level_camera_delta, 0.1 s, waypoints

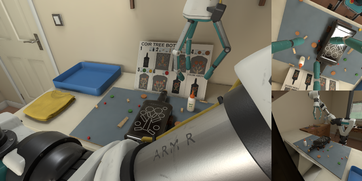R 145 227 415, -2 100 2, -87 -2 49, 64, tips 0 -38 200, 33 19 200, -33 19 200. Camera 576, -4 55 83, 100 7 0

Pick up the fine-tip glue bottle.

R513506494509507511501t500500500i500501500m500501500
